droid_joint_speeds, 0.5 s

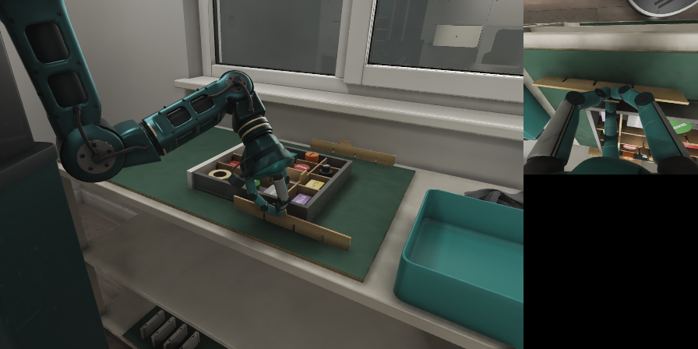R joints 50 1 109 -46 -99 -91, 231 -317 56, 7 -22 -97, 83 55 -6, 1, tips 0 -7 152, 6 3 152, -10 6 153. Torso joints 684. Base. Camera -342 -352 407, 89 10 -43, 12 -99 1

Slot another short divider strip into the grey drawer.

[0.00, 0.03, 0.11, -0.02, -0.10, -0.11, 0.87, 0.000, 0.012, -0.009, -0.014, -0.007, -0.015, 0.014, -0.009, -0.015, 0.000, 0.000, 0.000, 0.000]
